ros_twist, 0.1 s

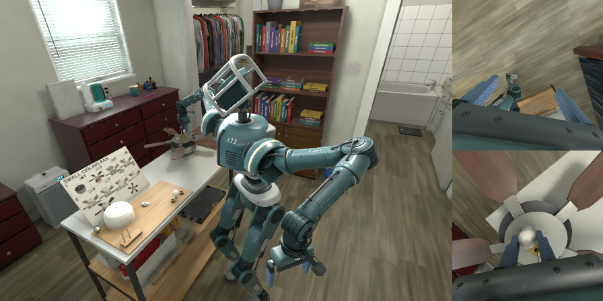R 50 -773 166, -1 0 -100, -16 99 0, 32. L 210 528 231, 1 -1 -100, 99 -16 1, 110. Base. Camera 559 822 906, -41 -77 -49, -87 49 -4

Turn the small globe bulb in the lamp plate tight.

right_twist: {linear: {x: -0.002, y: -0.012, z: -0.001}, angular: {x: -0.05, y: 0.06, z: -2.04}}
right_gripper: {position: 0.029}
left_twist: {linear: {x: 0.000, y: 0.000, z: 0.000}, angular: {x: 0.00, y: 0.00, z: 0.00}}
left_gripper: {position: 0.110}
cmd_vel: {linear: {x: 0.000, y: 0.000}, angular: {z: 0.00}}
